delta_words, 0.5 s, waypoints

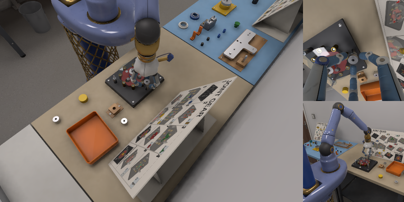R -5 590 405, -1 100 0, -18 -1 -98, 35, tips 0 -26 146, 22 12 146, -22 12 146. Base. Camera 1517, 3 88 47, 100 -3 0

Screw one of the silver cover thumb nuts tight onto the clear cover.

R right 1 tipaway 1 ccw 62 close 1t500499500i499500500m500500500 B500500500
